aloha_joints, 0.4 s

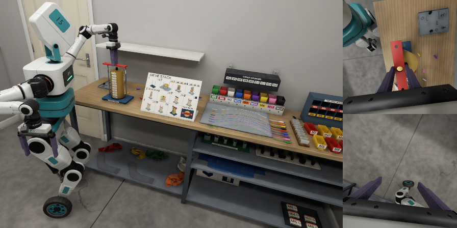R joints 93 137 -87 131 -88 95 -89, 131 -521 37, 0 0 -100, -99 13 0, 128. L joints 151 34 -125 87 -44 99 17, 420 220 309, 0 0 -100, 40 91 0, 36. Torso joints 313. Base. Camera 623 -1436 750, 14 88 -46, 99 -12 7
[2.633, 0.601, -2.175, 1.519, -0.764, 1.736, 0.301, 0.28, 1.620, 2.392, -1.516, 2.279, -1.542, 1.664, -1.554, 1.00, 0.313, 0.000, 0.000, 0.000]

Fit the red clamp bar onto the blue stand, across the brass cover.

[2.621, 0.625, -2.184, 1.495, -0.793, 1.752, 0.260, 0.17, 1.620, 2.392, -1.517, 2.278, -1.542, 1.664, -1.555, 1.00, 0.313, 0.000, 0.000, 0.000]
